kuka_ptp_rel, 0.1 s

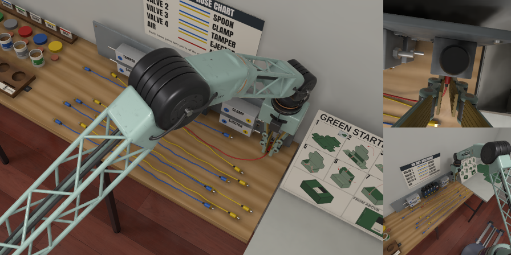R joints 29 51 74 0 55 -23, 855 -460 918, 0 0 -100, -10 -99 0, 11. Torso joints 86. Base. Camera 33 -484 2098, 54 20 -82, 42 -91 5

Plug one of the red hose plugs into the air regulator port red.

PTP_REL {A1 -0.08, A2 0.25, A3 -0.59, A4 -0.01, A5 0.36, A6 0.09}
GRIP(0.0)
